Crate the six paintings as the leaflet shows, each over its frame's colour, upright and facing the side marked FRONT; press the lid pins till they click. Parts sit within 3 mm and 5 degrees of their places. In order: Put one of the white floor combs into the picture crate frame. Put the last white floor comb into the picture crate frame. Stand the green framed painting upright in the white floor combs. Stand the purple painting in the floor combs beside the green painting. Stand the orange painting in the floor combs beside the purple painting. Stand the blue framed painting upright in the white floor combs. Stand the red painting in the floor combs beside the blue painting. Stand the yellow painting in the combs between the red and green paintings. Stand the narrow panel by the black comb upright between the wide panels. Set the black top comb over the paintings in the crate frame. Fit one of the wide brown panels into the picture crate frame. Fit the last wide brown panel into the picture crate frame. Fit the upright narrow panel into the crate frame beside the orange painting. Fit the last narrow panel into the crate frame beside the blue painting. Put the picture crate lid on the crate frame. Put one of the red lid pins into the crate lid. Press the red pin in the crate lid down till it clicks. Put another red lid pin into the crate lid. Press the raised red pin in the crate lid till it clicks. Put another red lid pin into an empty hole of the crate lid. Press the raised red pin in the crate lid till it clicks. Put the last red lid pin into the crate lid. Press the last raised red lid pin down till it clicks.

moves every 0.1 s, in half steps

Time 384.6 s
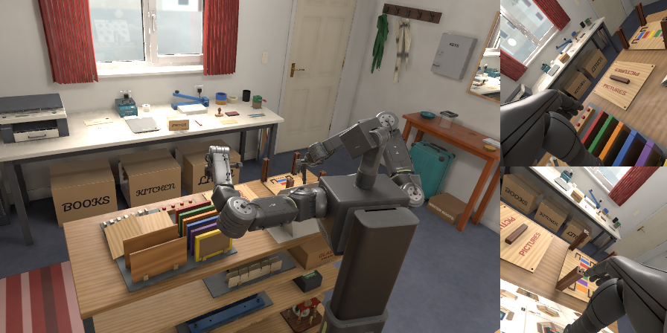C529 R581705607500600500477500597080t513490603i518589604m503590605r489590602l476588586e655630594 L488691555500600500523500403081t513510603i518411604m503410605r489410602l476412586e510659461

R503498498 L503498498
R503486498
R503468498
R503442498
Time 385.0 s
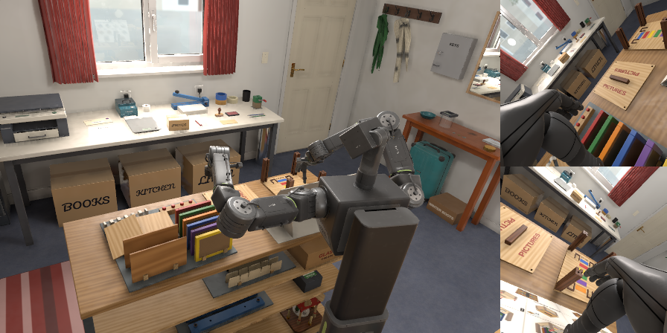C529 R581702607500600500477500597080t513490603i518589604m503590605r489590602l476588586e656629594 L488691555500600500523500403081t513510603i518411604m503410605r489410602l476412586e510659461

R503420498e517458467
R503410498e518450457
R503416498e515456461
R502438496
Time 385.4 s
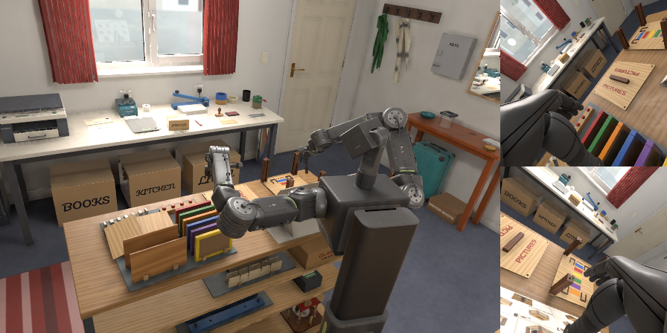C529 R581689606500600500477500597080t513490603i518589604m503590605r489590602l476588586e659623589 L488691555500600500523500403081t513510603i518411604m503410605r489410602l476412586e510659461

R502464499
hold
hold
R503496498
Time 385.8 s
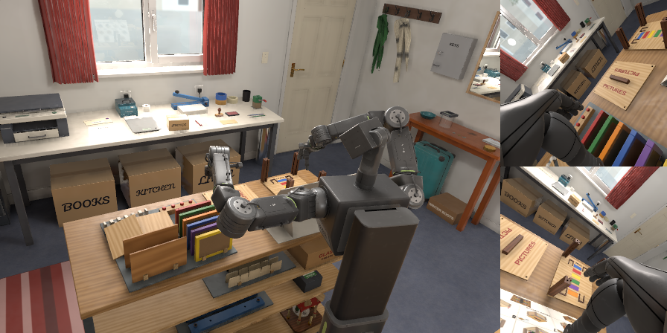C529 R581686607500600500477500597080t513490603i518589604m503590605r489590602l476588586e660621587 L488691556500600500523500403081t513510603i518411604m503410605r489410602l476412586e510659461

hold
hold
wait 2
R506498498
hold
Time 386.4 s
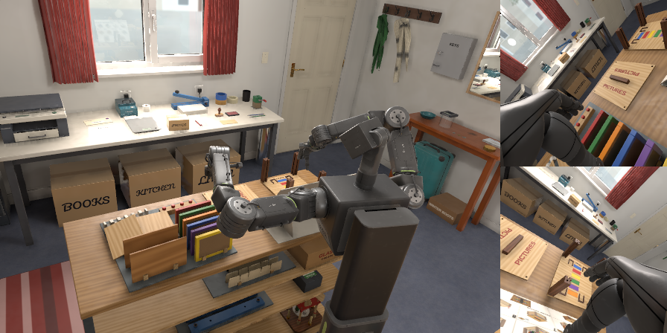C529 R581686607500600500477500597080t513490603i518589604m503590605r489590602l476588586e660621587 L488691555500600500523500403081t513510603i518411604m503410605r489410602l476412586e510659461

R505498497
hold
hold
hold
B500501500
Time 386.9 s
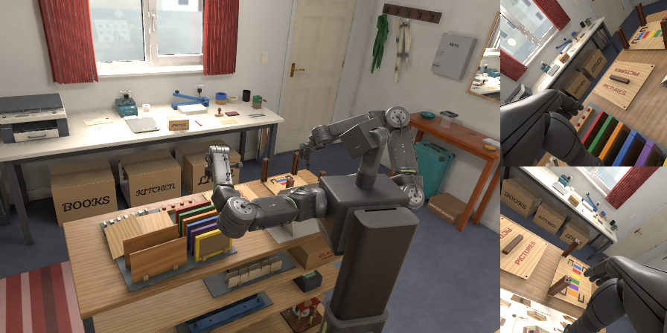C529 R581686606500600500477500597080t513490603i518589604m503590605r489590602l476588586e660621587 L488691555500600500523500403081t513510603i518411604m503410605r489410602l476412586e510659461

B499504500
B497508500
B495511499
B494515499
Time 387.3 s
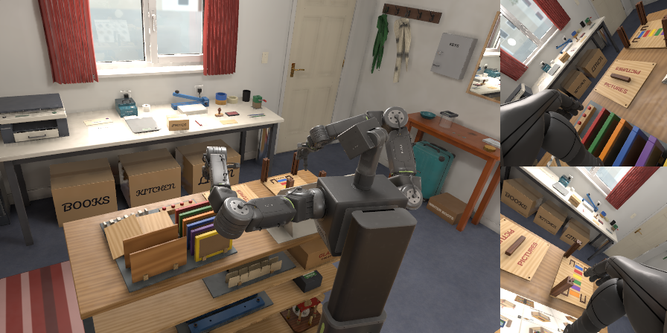C529 R578686604500600500478500597080t513490603i518589604m503590605r489590602l476588586e657621585 L485691553500600500522500403081t513510603i518411604m503410605r489410602l476412586e507659460

B493519499
B491523500
B490526499
B489530499
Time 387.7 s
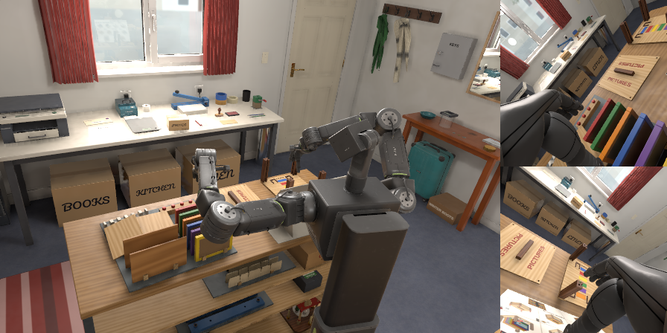C529 R569686598500600500478500598080t513490603i518589604m503590605r489590602l476588586e649621579 L476691547500600500522500403081t513510603i518411604m503410605r489410602l476412586e498659454

B487533499
B486536499
B485539498
B484542498
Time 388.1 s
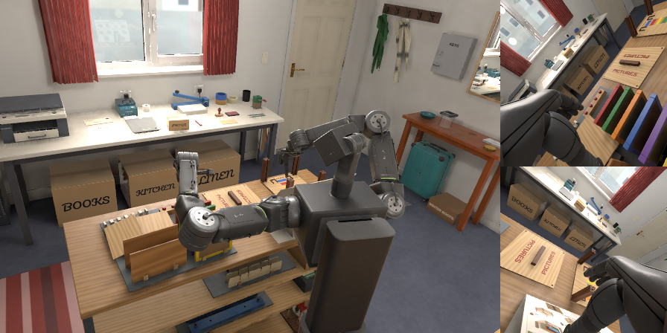C529 R555686588500600500478500598080t513490603i518589604m503590605r489590602l476588586e635621570 L462691538500600500522500402081t513510603i518411604m503410605r489410602l476412586e484659445

B483545498
B482547499
B481550499
B480552498
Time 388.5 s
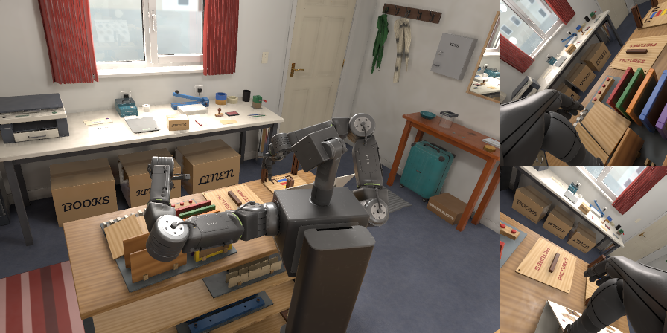C529 R536686576500600500479500598080t513490603i518589604m503590605r489590602l476588586e617621557 L443691526500600500521500402081t513510603i518411604m503410605r489410602l476412586e466659433

B479555497
B478556498
B478558498
B477559498
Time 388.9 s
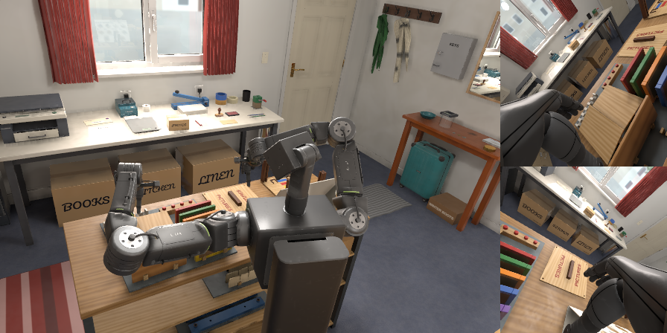C529 R515686562500600500479500598080t513490603i518589604m503590605r489590602l476588586e596621543 L421691512500600500521500402081t513510603i518411604m503410605r489410602l476412586e443659420

B477561498
B476562498
B476562498
B476562497
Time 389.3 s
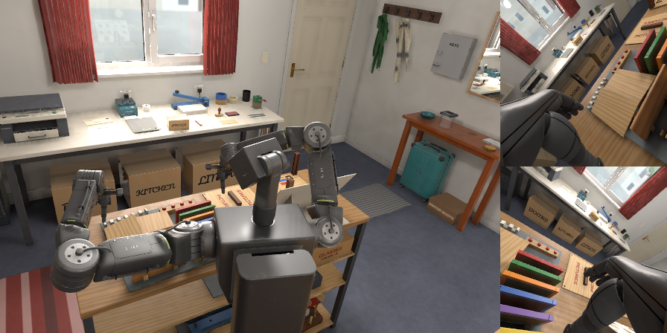C529 R491686546500600500480500598080t513490603i518589604m503590605r489590602l476588586e572621527 L397691497500600500520500402081t513510603i518411604m503410605r489410602l476412586e419659405

B476563497
B476564498
B476564498
B476563498
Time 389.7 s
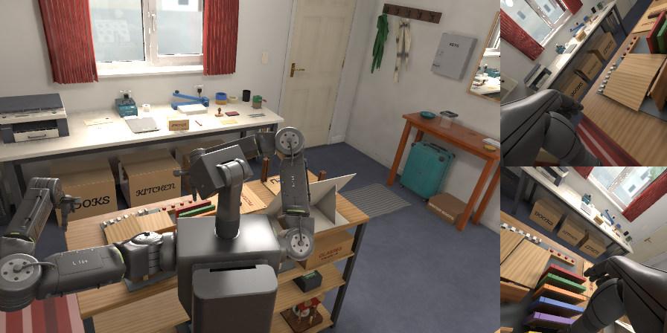C529 R466686530500600500481500598080t513490603i518589604m503590605r489590602l476588586e548621510 L372691483500600500519500402081t513510603i518411604m503410605r489410602l476412586e393659390

B476562498
B476561498
B477561497
B478560497
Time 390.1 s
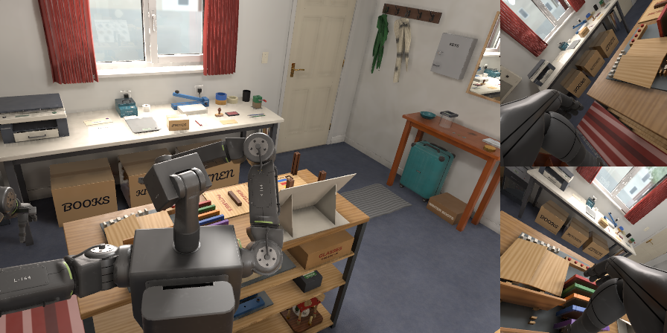C529 R443686515500600500481500598080t513490603i518589604m503590605r489590602l476588586e524621495 L348691468500600500519500402081t513510603i518411604m503410605r489410602l476412586e368659375

B478558498
B478556498
B479554498
B480552498
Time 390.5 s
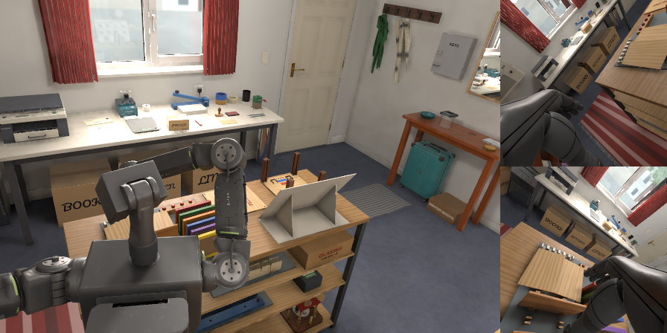C529 R421686502500600500482500598080t513490603i518589604m503590605r489590602l476588586e502621480 L326691455500600500518500402081t513510603i518411604m503410605r489410602l476412586e345659362

B481550499
B482547498
B483545498
B484542498
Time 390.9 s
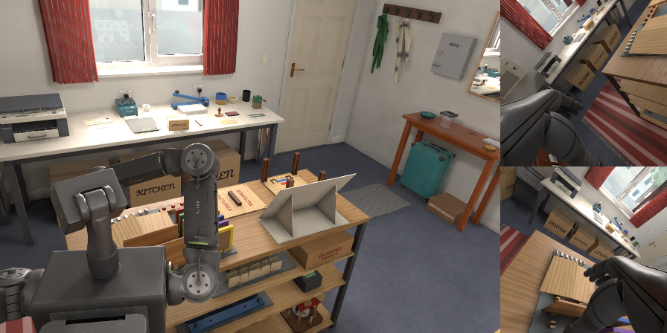C529 R402686491500600500483500598080t513490603i518589604m503590605r489590602l476588586e483621468 L307691445500600500517500402081t513510603i518411604m503410605r489410602l476412586e326659351

B485539499
B486536499
B487533499
B489529499
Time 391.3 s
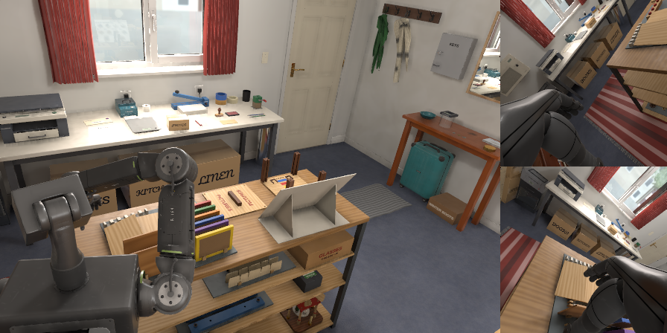C529 R389686482500600500483500599080t513490603i518589604m503590605r489590602l476588586e468621459 L293691436500600500517500401081t513510603i518411604m503410605r489410602l476412586e311659342

B490526499
B491522499
B493519499
B495515500
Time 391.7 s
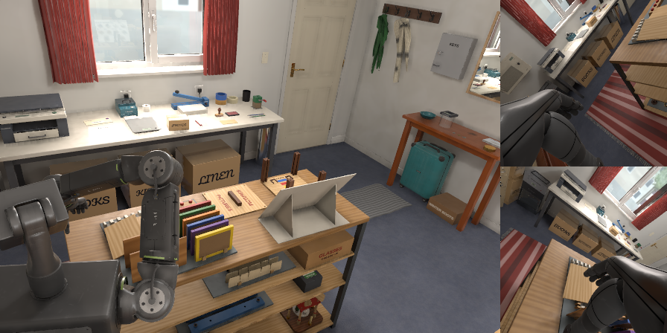C529 R380686477500600500483500599080t513490603i518589604m503590605r489590602l476588586e459621454 L285691432500600500517500401081t513510603i518411604m503410605r489410602l476412586e302659337

B496512500
B497508500
hold
hold
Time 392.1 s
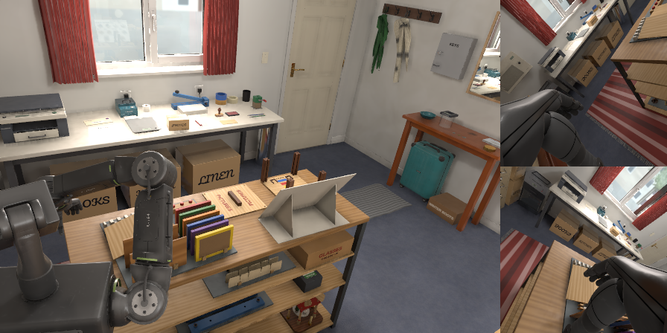C529 R378686476500600500483500599080t513490603i518589604m503590605r489590602l476588586e456621452 L282691430500600500517500401081t513510603i518411604m503410605r489410602l476412586e298659335

hold
hold
hold
hold
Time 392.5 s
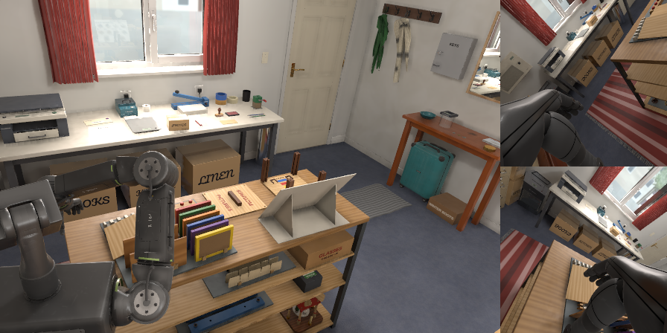C529 R378686476500600500483500599080t513490603i518589604m503590605r489590602l476588586e456621452 L283691430500600500517500401081t513510603i518411604m503410605r489410602l476412586e298659335

hold
hold
hold
hold
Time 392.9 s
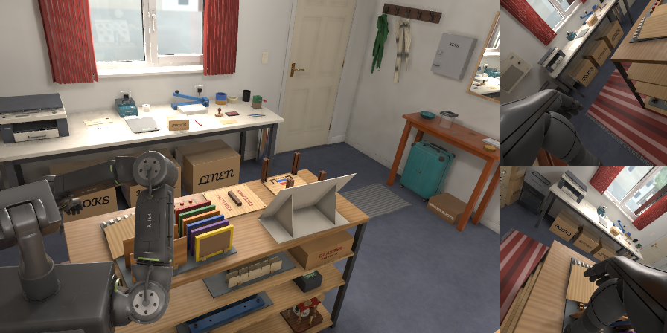C529 R378686476500600500483500599080t513490603i518589604m503590605r489590602l476588586e456621452 L283691430500600500517500401081t513510603i518411604m503410605r489410602l476412586e298659335

B500503498
B501507494
B502511489
B502516485
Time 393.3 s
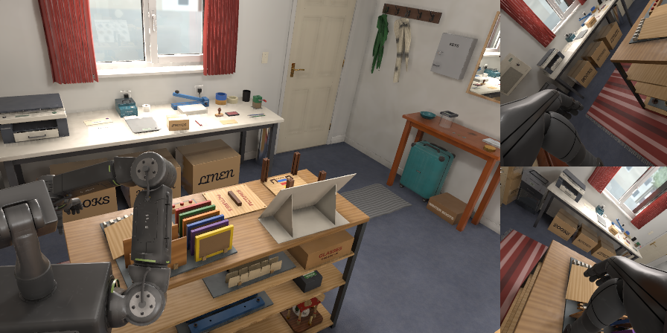C529 R377686476500600500485500599080t513490603i518589604m503590605r489590602l476588586e454621451 L281691433500600500515500401081t513510603i518411604m503410605r489410602l476412586e295659337

B502521482
B503525478
B504528474
B504532470
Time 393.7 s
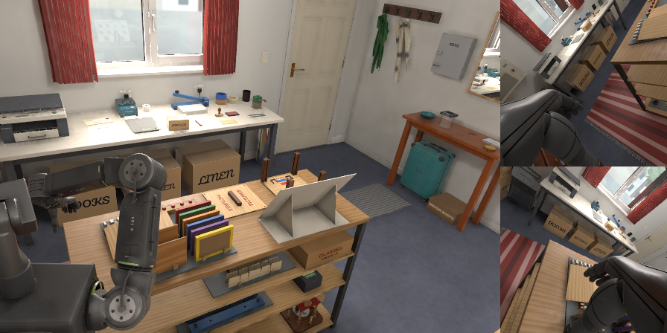C529 R373686478500600500493500600080t513490603i518589604m503590605r489590602l476588586e449621448 L273691442500600500507500400081t513510603i518411604m503410605r489410602l476412586e282659345

B505536466
B506540463
B506543460
B506547458
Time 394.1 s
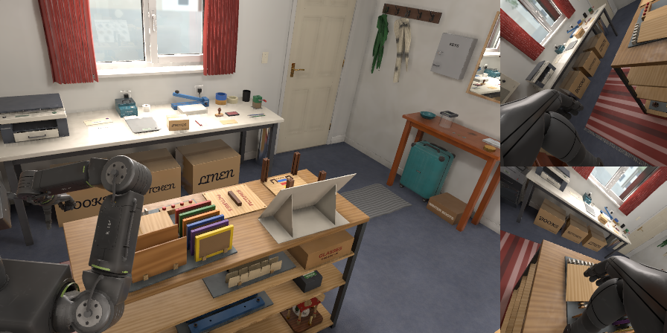C529 R367686482500600500504500600080t513490603i518589604m503590605r489590602l476588586e440621443 L264691458500600500496500400081t513510603i518411604m503410605r489410602l476412586e263659359

B507550455
B508552452
B509554450
B509556448
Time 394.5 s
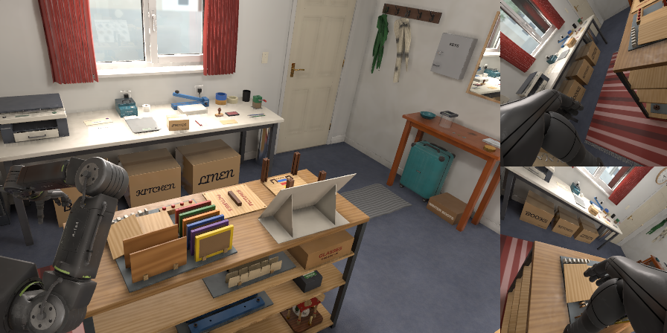C529 R360686487500600500519500598080t513490603i518589604m503590605r489590602l476588586e427621438 L255691479500600500481500402081t513510603i518411604m503410605r489410602l476412586e239659381

B509558447
B509559445
B509560444
B510561443
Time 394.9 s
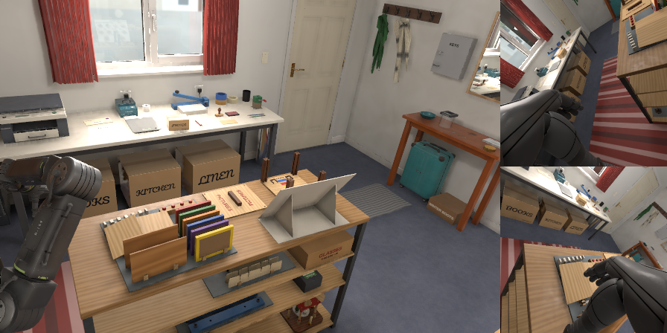C529 R355686494500600500535500594080t513490603i518589604m503590605r489590602l476588586e411621435 L249690503500600500465500406081t513510603i518411604m503410605r489410602l476412586e217659410

B511563443
B511564443
B510563444
B509562444
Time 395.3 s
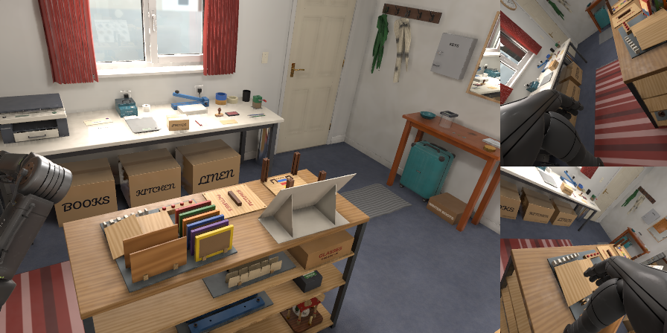C529 R348686505500600499551500586080t513490603i518589604m503590605r489590602l476588586e393623439 L246691532500600499449499414081t513510603i518411604m503410605r489410602l476412586e199659448

B509560444
B509558445
B508556447
B508555448
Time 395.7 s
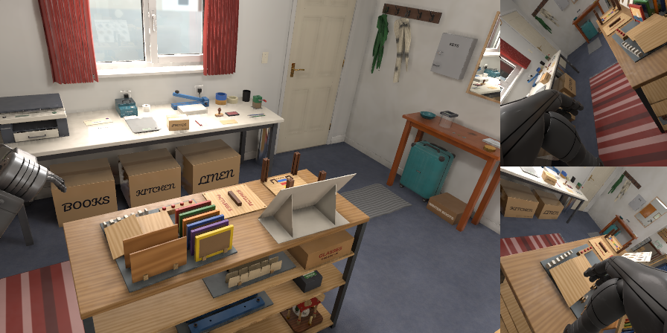C529 R346685511500600500565500576080t513490603i518589604m503590605r489590602l476588586e378622440 L249690555500600500435500424081t513510603i518411604m503410605r489410602l476412586e188659482

B508554450
B508552453
B507549455
B507546458
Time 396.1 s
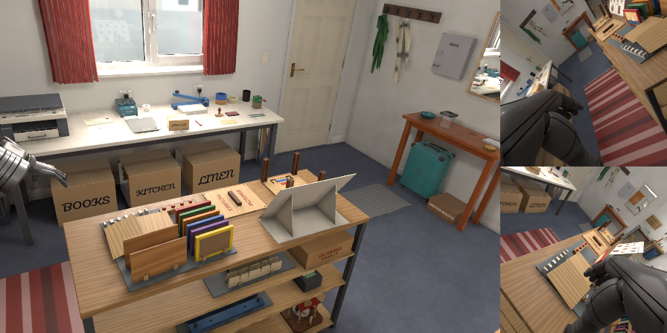C529 R343686521500600500575500566080t513490603i518589604m503590605r489590602l476588586e365622445 L254691578500600500425500434081t513510603i518411604m503410605r489410602l476412586e183659514

B506543461
B505539464
B505537468
B505533471
